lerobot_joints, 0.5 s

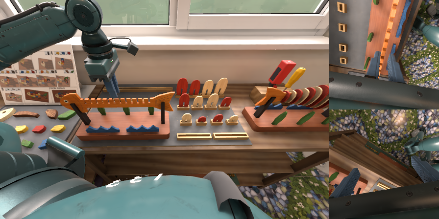R joints 143 83 -110 118 -68 115 -31, 312 -380 985, 1 0 -100, -94 35 -1, 110. L joints 110 74 -88 123 106 -105 -16, 344 312 929, 1 1 -100, -92 -39 -1, 17. Torso joints 242. Base. Head 22 45. Camera 105 31 1173, 66 27 -71, 38 -93 0
{"right_j1.pos": 143.1, "right_j2.pos": 82.7, "right_j3.pos": -110.4, "right_j4.pos": 117.9, "right_j5.pos": -68.3, "right_j6.pos": 114.9, "right_j7.pos": -30.9, "right_grip.pos": 100, "left_j1.pos": 110.3, "left_j2.pos": 74.3, "left_j3.pos": -87.8, "left_j4.pos": 122.9, "left_j5.pos": 106.2, "left_j6.pos": -105.2, "left_j7.pos": -16.3, "left_grip.pos": 15, "t1.pos": 242.4, "forward.pos": 0.0, "left.pos": 0.0, "turn_left.pos": 0.0, "pan.pos": 22.3, "tilt.pos": 44.9}

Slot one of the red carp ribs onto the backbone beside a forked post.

{"right_j1.pos": 143.0, "right_j2.pos": 82.8, "right_j3.pos": -110.4, "right_j4.pos": 117.9, "right_j5.pos": -68.4, "right_j6.pos": 114.9, "right_j7.pos": -30.9, "right_grip.pos": 100, "left_j1.pos": 115.4, "left_j2.pos": 70.1, "left_j3.pos": -82.5, "left_j4.pos": 117.1, "left_j5.pos": 112.8, "left_j6.pos": -113.4, "left_j7.pos": -15.0, "left_grip.pos": 15, "t1.pos": 242.4, "forward.pos": 0.1, "left.pos": 0.1, "turn_left.pos": 0.0, "pan.pos": 22.3, "tilt.pos": 44.9}
